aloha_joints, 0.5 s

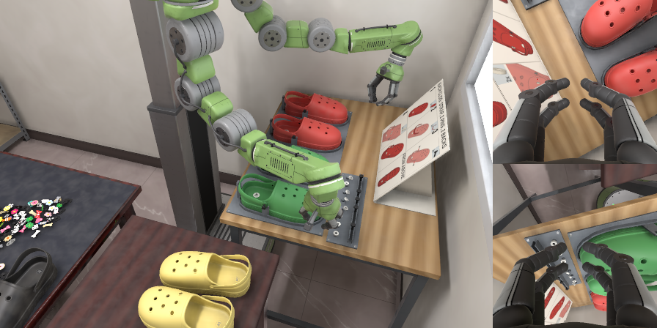R joints 27 -7 63 45 74 -140 -136, 478 -308 91, -1 35 -94, -98 19 8, 23, tips 18 -19 146, 18 20 147, -18 20 146, -18 -19 147. L joints 17 31 45 21 73 -147 19, 572 289 150, -21 -28 -94, -88 46 6, 16, tips 18 16 147, 18 -16 146, -18 -16 147, -18 16 147. Torso joints 721. Base. Camera 534 -1012 898, -28 70 -66, 94 34 -3
[0.290, 0.540, 0.777, 0.366, 1.270, -2.574, 0.338, 0.12, 0.018, 0.016, 0.147, 0.018, -0.016, 0.146, -0.018, -0.016, 0.147, -0.018, 0.016, 0.147, 0.465, -0.129, 1.095, 0.784, 1.284, -2.451, -2.372, 0.19, 0.018, -0.019, 0.146, 0.018, 0.020, 0.147, -0.018, 0.020, 0.146, -0.018, -0.019, 0.147, 0.721, 0.000, 0.000, 0.000]

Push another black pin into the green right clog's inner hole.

[0.290, 0.539, 0.779, 0.366, 1.271, -2.575, 0.338, 0.12, 0.018, 0.016, 0.147, 0.018, -0.016, 0.147, -0.018, -0.016, 0.147, -0.018, 0.016, 0.147, 0.427, -0.152, 1.182, 0.632, 1.336, -2.276, -1.833, 0.19, 0.018, -0.020, 0.146, 0.018, 0.020, 0.147, -0.018, 0.020, 0.146, -0.018, -0.020, 0.147, 0.721, 0.000, 0.000, 0.000]
